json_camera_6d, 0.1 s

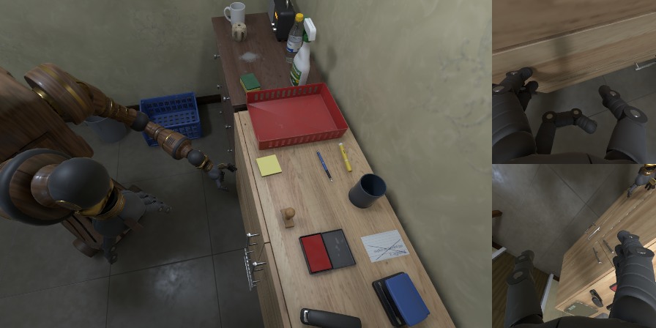R -247 149 562, -2 52 86, 55 -71 44, 126, tips 0 -75 145, 23 74 147, 0 74 147, -23 74 147. L -89 88 1287, 61 50 61, -18 84 -51, 97, tips 0 50 145, 23 -70 145, 0 -65 147, -23 22 97. Camera 1271, 2 -52 -86
{"right": {"position": [-0.247, 0.149, 0.562], "rotation": [-0.834, -0.481, 0.271, 0.552, -0.709, 0.439], "gripper": 0.126, "thumb": [0.000, -0.075, 0.145], "index": [0.023, 0.074, 0.147], "middle": [0.000, 0.074, 0.147], "ring": [-0.023, 0.074, 0.147]}, "left": {"position": [-0.089, 0.088, 1.287], "rotation": [0.767, -0.200, -0.609, -0.184, 0.841, -0.509], "gripper": 0.097, "thumb": [0.000, 0.050, 0.145], "index": [0.023, -0.070, 0.145], "middle": [0.000, -0.065, 0.147], "ring": [-0.023, 0.022, 0.097]}}

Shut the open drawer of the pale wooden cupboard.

{"right": {"position": [-0.247, 0.149, 0.562], "rotation": [-0.833, -0.481, 0.272, 0.552, -0.708, 0.439], "gripper": 0.126, "thumb": [0.000, -0.075, 0.145], "index": [0.023, 0.074, 0.147], "middle": [0.000, 0.074, 0.147], "ring": [-0.023, 0.074, 0.147]}, "left": {"position": [-0.087, 0.088, 1.287], "rotation": [0.764, -0.187, -0.617, -0.204, 0.837, -0.508], "gripper": 0.097, "thumb": [0.000, 0.050, 0.145], "index": [0.023, -0.072, 0.146], "middle": [0.000, -0.066, 0.146], "ring": [-0.023, 0.022, 0.098]}}
